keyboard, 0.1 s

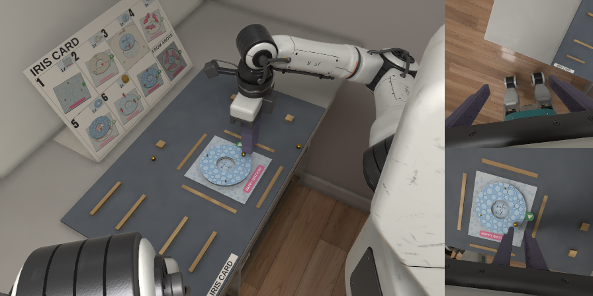R 48 661 556, -1 100 0, 41 0 91, 21. L -66 448 60, 0 100 0, 1 0 100, 128. Base. Camera 718, -2 77 63, 100 2 0

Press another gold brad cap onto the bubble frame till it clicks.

R> d25 r2 w5 q2
